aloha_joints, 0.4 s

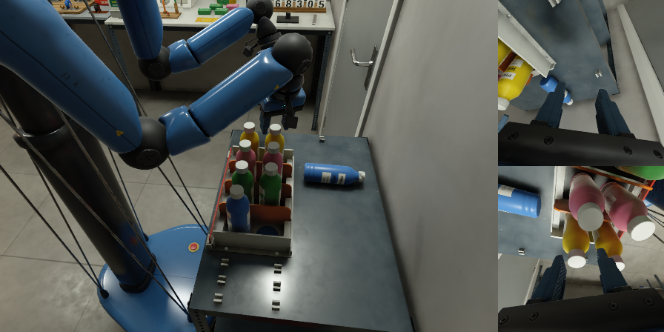R joints -30 15 101 19 -113 -76, 427 65 1050, -12 28 -95, -91 -40 0, 46. L joints 22 -5 122 25 -101 -53, 445 265 1039, 37 -30 -88, 62 78 0, 46. Torso joints 829. Base. Camera 442 -555 1517, -9 71 -70, 99 12 -2
[0.385, -0.090, 2.121, 0.434, -1.754, -0.917, 0.49, -0.525, 0.267, 1.769, 0.339, -1.976, -1.319, 0.49, 0.829, 0.000, 0.000, 0.000]

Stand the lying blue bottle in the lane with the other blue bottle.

[0.063, -0.026, 1.985, 0.211, -1.566, -0.467, 0.49, -0.337, 0.125, 1.971, 0.375, -1.990, -1.181, 0.49, 0.829, 0.000, 0.000, 0.000]
